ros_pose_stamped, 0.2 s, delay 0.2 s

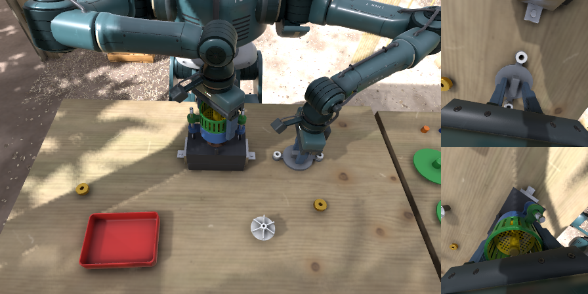R 392 6 134, 1 0 -100, -71 -70 -1, 78. L 395 223 22, -1 0 -100, -100 1 1, 32. Base. Camera 822 7 640, -58 1 -81, -1 100 2
right_pose: {position: {x: 0.3922, y: 0.0061, z: 0.1340}, orientation: {x: -0.923, y: 0.384, z: -0.005, w: 0.001}}
right_gripper: {position: 0.0775}
left_pose: {position: {x: 0.3948, y: 0.2235, z: 0.0221}, orientation: {x: 0.705, y: -0.709, z: 0.000, w: 0.004}}
left_gripper: {position: 0.0320}
base: {forward: 0.0000, left: 0.0000, turn_left: 0.000}

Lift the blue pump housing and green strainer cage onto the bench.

right_pose: {position: {x: 0.3916, y: 0.0061, z: 0.1971}, orientation: {x: -0.923, y: 0.384, z: -0.005, w: 0.001}}
right_gripper: {position: 0.0676}
left_pose: {position: {x: 0.3950, y: 0.2235, z: 0.0345}, orientation: {x: 0.711, y: -0.703, z: 0.000, w: 0.004}}
